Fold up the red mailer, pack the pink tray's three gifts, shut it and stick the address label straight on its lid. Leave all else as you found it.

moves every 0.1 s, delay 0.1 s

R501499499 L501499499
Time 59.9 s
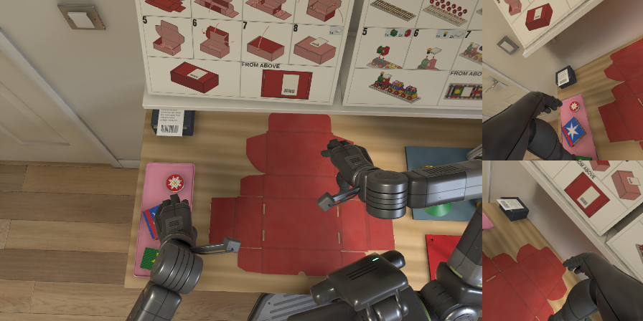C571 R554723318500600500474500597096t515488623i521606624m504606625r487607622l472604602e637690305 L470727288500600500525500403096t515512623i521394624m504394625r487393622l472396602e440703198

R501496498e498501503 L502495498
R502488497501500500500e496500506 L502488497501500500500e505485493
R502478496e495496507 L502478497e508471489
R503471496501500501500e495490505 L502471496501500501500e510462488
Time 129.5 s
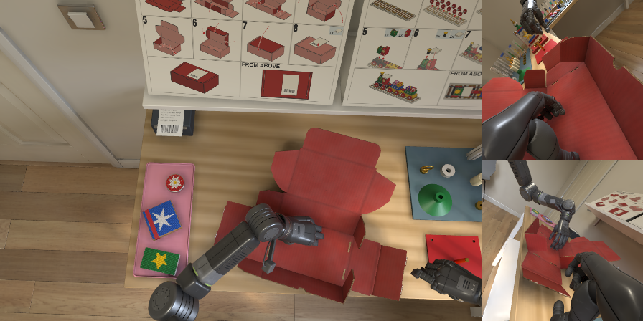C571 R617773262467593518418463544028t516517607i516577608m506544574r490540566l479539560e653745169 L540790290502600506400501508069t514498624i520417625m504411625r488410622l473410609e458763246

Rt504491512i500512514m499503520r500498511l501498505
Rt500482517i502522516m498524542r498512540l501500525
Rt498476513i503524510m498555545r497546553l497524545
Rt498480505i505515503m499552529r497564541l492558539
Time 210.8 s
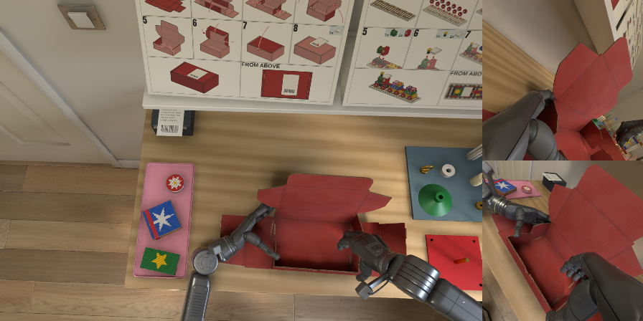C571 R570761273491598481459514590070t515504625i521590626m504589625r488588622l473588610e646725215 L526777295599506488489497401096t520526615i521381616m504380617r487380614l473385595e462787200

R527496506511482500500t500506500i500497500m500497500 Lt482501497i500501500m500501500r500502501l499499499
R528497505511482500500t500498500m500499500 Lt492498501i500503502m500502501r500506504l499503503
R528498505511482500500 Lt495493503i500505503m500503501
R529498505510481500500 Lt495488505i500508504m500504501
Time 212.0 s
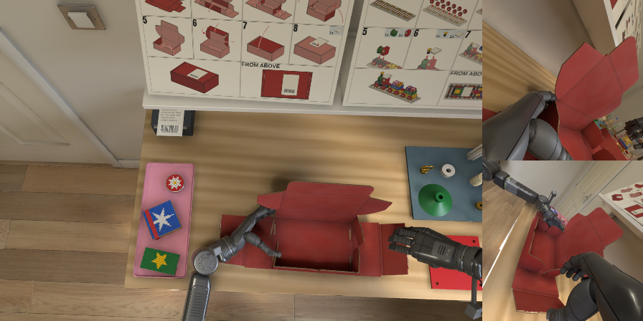C571 R606759278487598515409482537064t515507625i521586626m504587625r488587622l473588610e662731195 L526779295599507489489498401096t526519618i521385619m504385619r488389620l472392600e462787200

R540506499507481503500 Lt489502500
R544510498506483502500 Li500501501
R538522498504489500500 Lt489502499
R526535499501495497500
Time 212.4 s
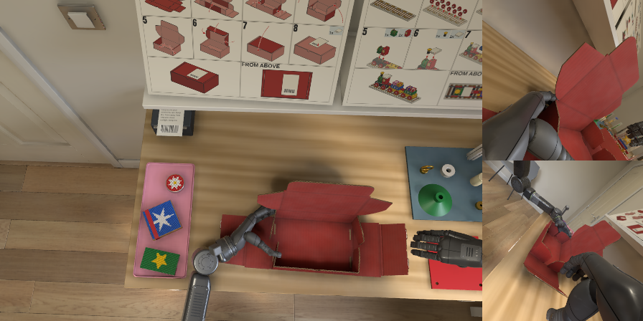C571 R621762278479596519404476513064t515507625i521586626m504587625r488587622l473588610e662733194 L526778295599507489489498401096t526520619i521385619m504386620r488390621l472393600e462788200

R511544504496498497500
R502543508492498499500
R497529507493498500500
hold
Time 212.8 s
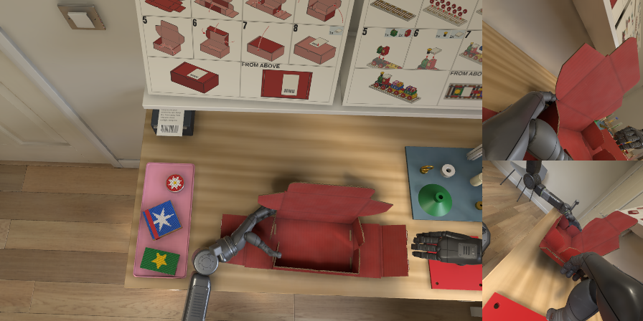C571 R626779279480597513403478511064t515507625i521586626m504587625r488587622l473588610e659738197 L526779295599507488489498401096t526520618i521385619m504386620r488391621l472393600e462788200

R499500500 L500502498i500501500
Lt489502500
hold
R497502498499500500500 L500503499
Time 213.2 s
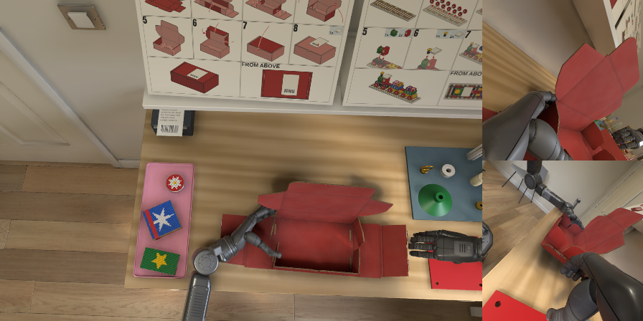C571 R626780280480597511403479510064t515507625i521586626m504587625r488587622l473588610e657739199 L526778295599507488488498401096t526521618i521386619m504386620r488391621l472393600e462788200

R493508496496500500500 L500504499503500501500
R486507494497500501500e500502499 L500504498505500502500
R478498495501501503500e504501493 L500505498506500503500
R473486495505502504500
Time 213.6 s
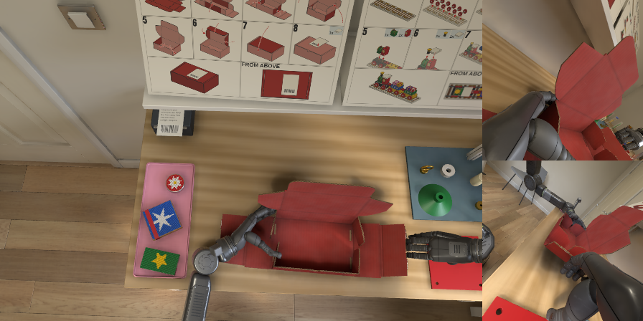C571 R622783279479597508403478511064t515507625i521586626m504587625r488587622l473588610e656739200 L526779295599508489489501401096t528521618i521385619m504386620r488391621l472393600e462788200

R469479496506502504500i500501500 L500505498504501502500
R468478497506501504500
R466479500504501504500 Ll500499500
R465481501502500503500 L500504498502500500500t485500500i500502501m500501501r500501500l500501501
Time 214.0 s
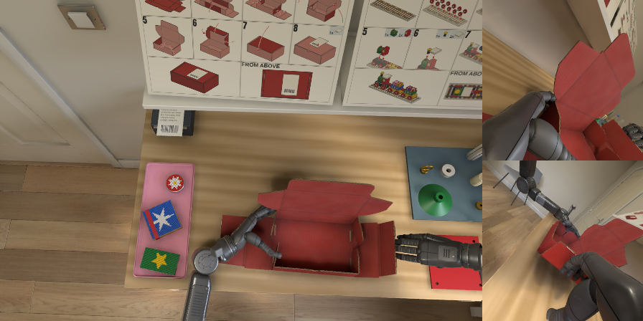C571 R609775278474595516405472512065t515507625i521587626m504587625r488587622l473588610e659740196 L526779295599510488488503401096t530521618i521385619m504386620r488391621l472393600e462787200

R463483502501500502500
R463485502
R462488502500500501500
R470491502e494497510
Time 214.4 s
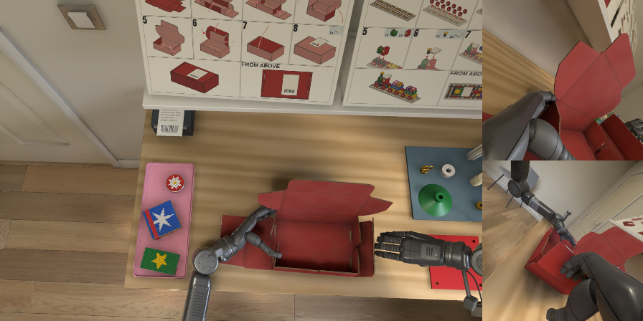C571 R595769279472594517405470511064t515507625i521586626m504587625r488587622l473588610e656740199 L526779295599510488488503401096t530520618i521386619m504387621r488392621l472394601e462788200

R482495501
hold
hold
hold
Ri500502499
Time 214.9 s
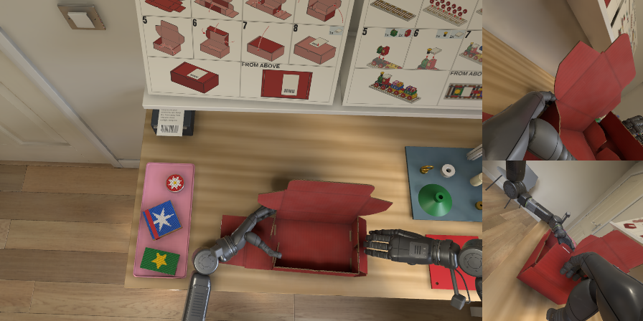C571 R591768279471594517405469511064t515507625i521586626m504587625r488587622l473588610e655739201 L526779295599510488488503401096t530520618i521386619m504387621r488392621l472394601e462788200

hold
R499499500i500503499
Ri500503500
hold
hold
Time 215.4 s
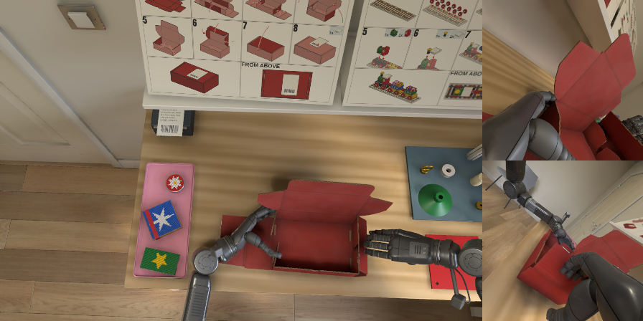C571 R591768279471594517405469511064t515507625i521586625m504587625r488587622l473588610e655739201 L526779295599510488488503401096t530520618i521386619m504387621r488392621l472394601e462788200

R487500500
R476502501
R469504501
R471507501500500499500i500501501
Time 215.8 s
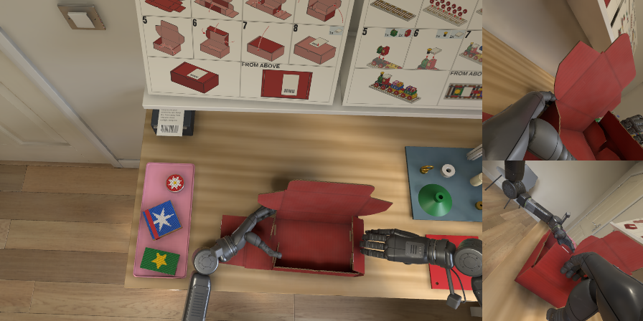C571 R587768280471594517406469511065t515507625i521587625m504587625r488587622l473588610e654740202 L526779295599510489488503401096t530520618i521386619m504387621r488392621l472394601e462788200

R474510501500500498500
R479514501500500496500t500502500i500497500m500497500r500498500l499500500
R484515501500499495500t500504500m500495500r500495500l499498500
R488515501499499495500l499498500
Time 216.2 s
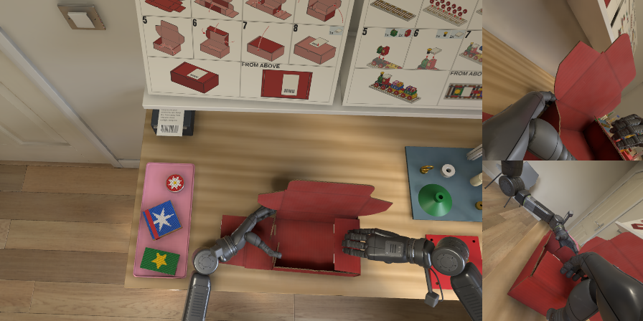C571 R577772280474595517405471511064t515508625i521587626m504587625r488587622l473588610e650742206 L526779295599510488488503401096t530520618i521386619m504387621r488392621l472394601e462788200

R491512501498500496500t500501500m499500500l500498499
R494510502497500496500t500508499i500495500m500498500r500495500l499497498
R497508503496500496500t501521497i500488499m500495499l499498498
R498508503496499494500t501523496i500487499m500493499
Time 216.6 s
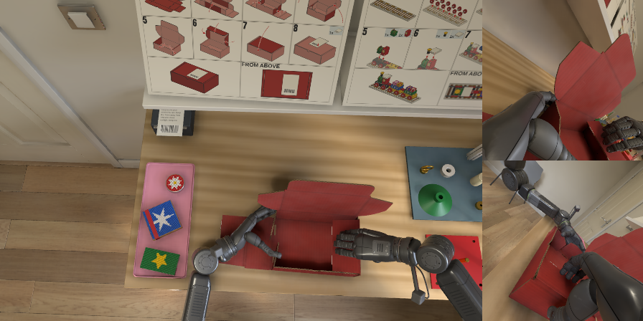C571 R574777281479597514403477511056t515512625i521583625m504583625r488582622l473581611e647742209 L526779295599510488488503401096t530520618i521386619m504387621r488392621l472394601e462788200

R498508504496499492500t501516498m500494500r500498500l500500499
R496509503495499489500t500513498i500491499m500495500r500494500l500495500e488488515
R495509504494500487500t500514498
R495509504495500487500t500517496i500492499m500495499r499493500l500494500
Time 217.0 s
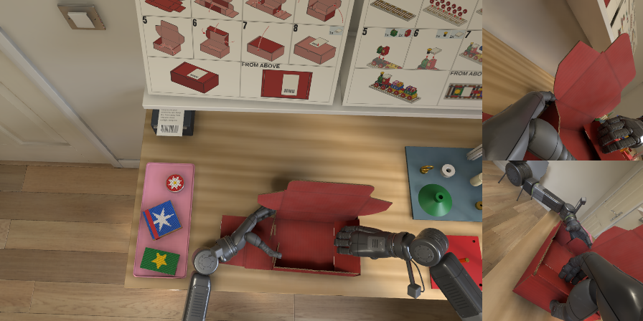C571 R574780282489599508401488511039t516521623i521573625m504575624r488577622l473579609e643740213 L526779295599510489488503401096t530521618i521386619m504387621r488392621l472394601e462788200

R497509504495500487500t500519496m500495499l500496500
R498510503495500488500t501520496i500494500m500495500r500496500l500496500
R499509502496500490500t501519495i500494499m500496500r500497500l500497500
R499510501498500493500t501520495i499493499m500496500r500496500l500496500
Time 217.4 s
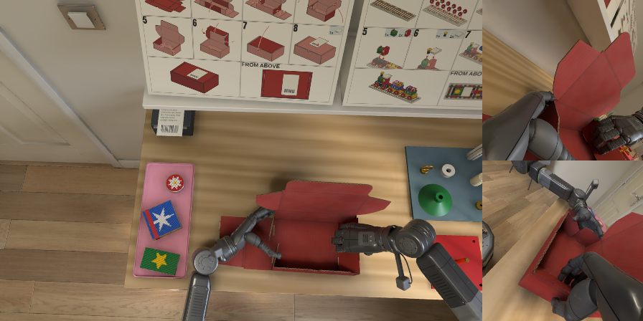C571 R575783283508600500401508512027t516526623i521567624m504569624r487569622l473572609e637735220 L526779295599510489488503401096t530521618i521386619m504387621r488392621l472394601e462788200

R500510501499499495500t501521494i499493498m500495499l500496500
R501510501499500497500t501522494i499493499r500497500
R501508501t501523493i500493499m500496500l500498500
R501507500t501523493i500493499m500496500r500497500l500498500
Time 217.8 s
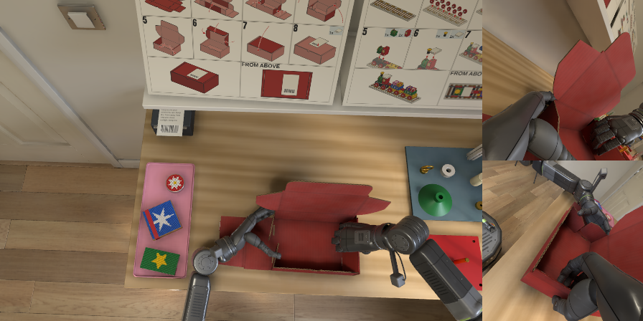C571 R576785283514599499402514511020t516530623i521563623m504566623r487566622l473567609e635734221 L526779295599510489488503401096t530521618i521386619m504387621r488392621l472394601e462788200

R502506500500500501500t502524492i500491498m500495499r501495499l500497500
R502505500500500502500t502525491i499490497m500494498r501495498
R503505500500500504500t502526490i499489497m500493498r500495498l500497500
R503504500500500505500t502526490i499488497m500493498
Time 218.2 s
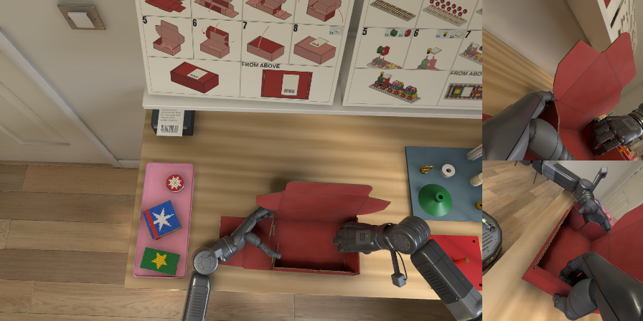C571 R576785283512599499401512511015t516533623i521562624m504564624r488564621l473565609e636735220 L526779295599510489488503401096t530521618i521386619m504387621r488392621l472394601e462788200

R504504500501500506500t502526489i500487496m501492497r500496499l500498500
R504503500501500508500t503526489i500485495m501491497r501495499l500498500
R504503500501500510500t503527489i499484495m501490497
R504503500501500510500t502526489i499484494m500490496r501494498
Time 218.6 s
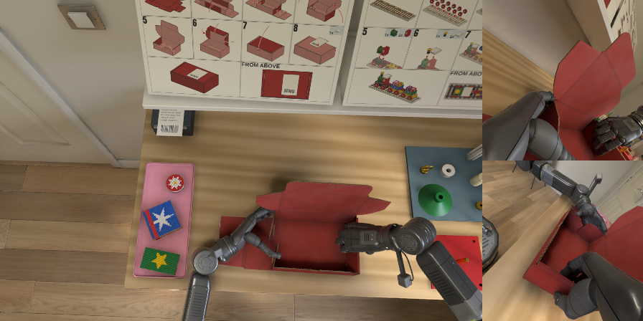C571 R577785283503600499401503511011t516537622i522562624m505563624r488563622l473562609e638738218 L526779295599510489488503401096t530521618i521386619m504387621r488392621l472394601e462788200

R503503500501501507500t502526488i499483493m500489495r500493498l500498499
hold
Rt503526488i498482493m500489495r500493497l501497499
hold
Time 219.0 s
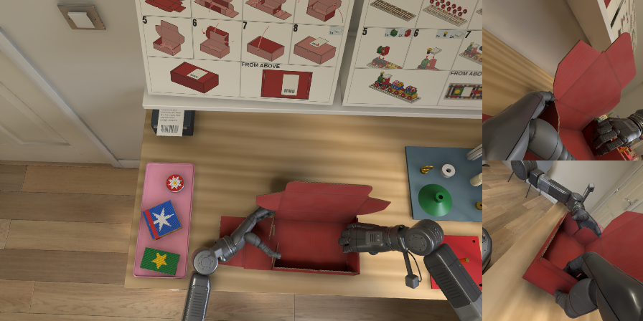C571 R578786283496600500401496511008t516538621i522561625m504562624r487563622l473563609e640739216 L526779295599510489488503401096t530521618i521386619m504387621r488392621l472394601e462788200

Rt503527487i499481492m500489494r501492497
R501502501500501501500
R501502501501501503500
R501501500501501504500t503525488i498484493m501490496
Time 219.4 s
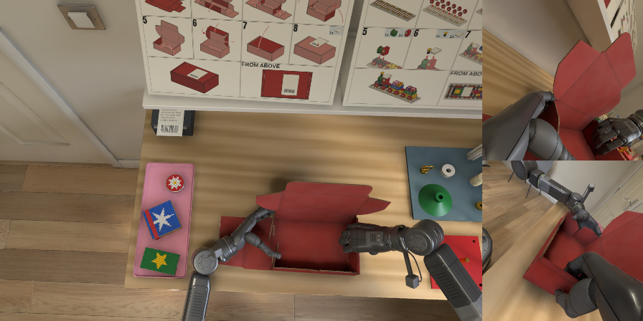C571 R578786283496600500401496511004t516541621i522559624m504560623r488561621l473562609e640740216 L526779295599510488488503401096t530521618i521386619m504387621r488392621l472394601e462788200

R500500500501501505500t502523489
R501500500501500505500
R501500500501501505500
R501500500501501504500
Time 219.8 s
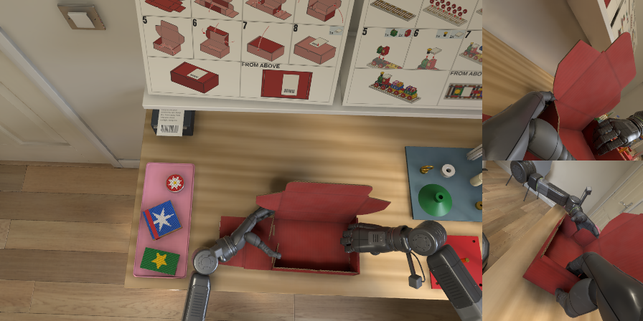C571 R578786283491600501401491511004t516541621i520559624m504560624r488561621l473562609e640741215 L526779295599510488488503401096t530521618i521386619m504387621r488392621l472394601e462788200

R501500500501501503500
hold
Rt502522490i500484493m500490495l501496499
hold
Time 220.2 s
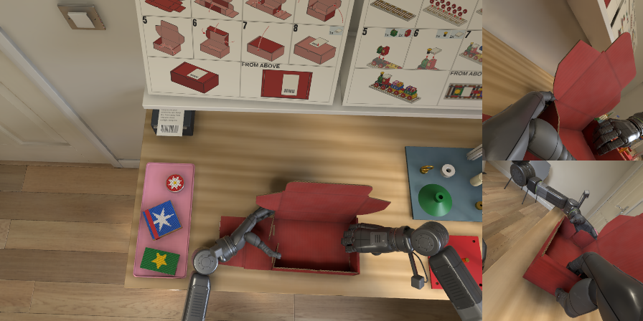C571 R579786283487599501401487510003t516541620i521559624m504560624r488561621l473563609e641742214 L526779295599510488488503401096t530521618i521386619m504387621r488392621l472394601e462788200

hold
R500502500
R500506500
R500509500t502521491m501490494
R500511500
R500514500
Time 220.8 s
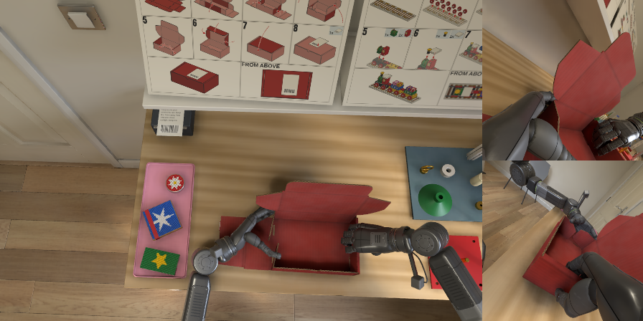C571 R578787283487599502401486510003t516540621i522558624m504559623r488560621l473562609e640742214 L526779295599510488488503401096t530521618i521386619m504387621r488392621l472394601e462787200

R501516500
R501517500t504528485m501495499r500497499l499499500e500504499
hold
hold
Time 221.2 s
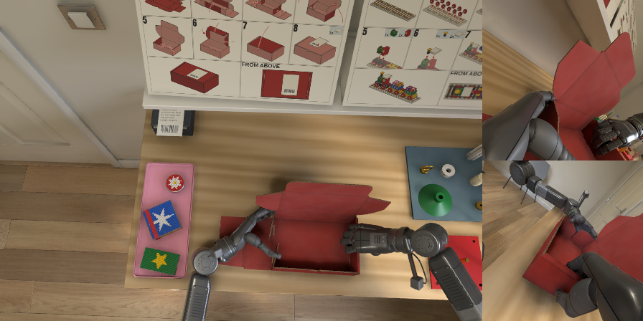C571 R578787284486599503402486510003t516541621i522558623m504559623r488560621l473562609e641742214 L526779294599510488488503401096t530520618i521385619m504387621r488392621l472394601e462788200

hold
hold
R500512499 L501500497497498500500t486501500
R500510499 L501495494491497501500t489504499i500499499m500497498r500495497l500495496
R500507499 L501492493488496502500t488506497i500495497m500493495r500488493l500490492
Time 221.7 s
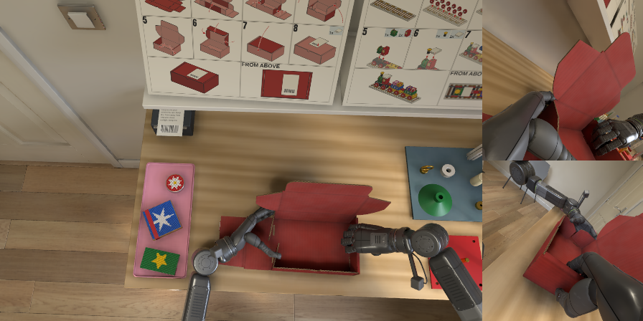C571 R579787284486599503402486510003t516541620i522558624m505560623r488561621l473563609e641742214 L526779294599510489489501401096t528520618i521385619m504387621r488392621l472394601e462788200

R500505499 L500490494488496503500t492507496i500494496m500492494r500491494
R500504499 L499491496488496505500t495505496i500496497m500494496r500491494l500493494
L497493500489497507500t497499500i500503501m500503502r500504503l500505504
L487495510491498510500t499488506i500503501m500511507r500511507l500510507
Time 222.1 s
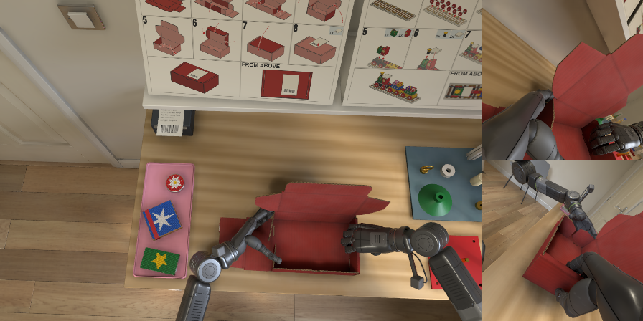C571 R578787284486599502401486510003t516541621i522558624m505560624r488561621l473563609e641742214 L526776292599512492494484401096t516527615i521378614m504379616r488381614l472387596e455786199

L476497520493499512500t500488507i500501501m500512508r500507504l500511507
L463498522495496511500t500490506m500511507r500497497l500511506
L456498518497492510500t500495503m500511503
L454497511500489508500t500495502m500512501l500503502
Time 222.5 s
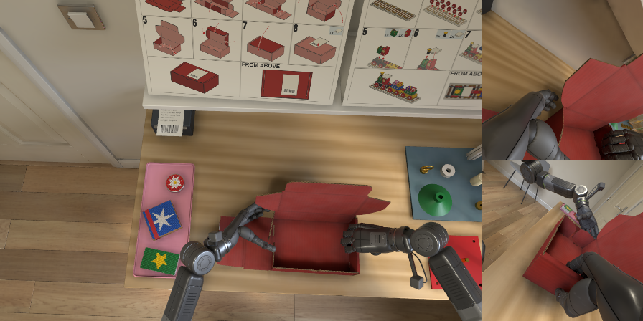C571 R578787284486599502401486510003t516541621i522558624m505560624r488561621l473563609e641742214 L516775299596526495502473404096t515516622i521380615m504392625r488384616l472400605e446779205

L456494507502488508500t500491502m500512500l500495497
L471492500506494508500t500488502m500513500l500492495
L488489494510503508500t500491501m500513500
L499489489513510508500t500498500m500505500
